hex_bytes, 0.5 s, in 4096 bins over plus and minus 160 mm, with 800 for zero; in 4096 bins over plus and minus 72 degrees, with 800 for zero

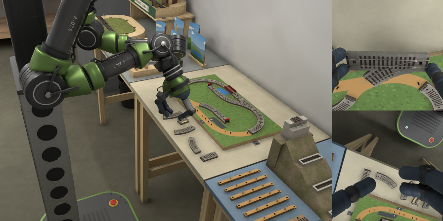R 52 616 885, 0 100 0, -82 0 57, 28, tips 0 -23 129, 12 22 131, -12 22 131. L 55 740 1302, 0 100 0, -14 0 99, 105, tips 0 61 146, 12 -62 147, -12 -60 146. Base. Camera 1663, 2 55 83, 100 -4 0

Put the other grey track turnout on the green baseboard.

7FE7F5804800800800C8D8008008008008008008008008004F05B49097FC8046E047B800800800800800800800800800800800800
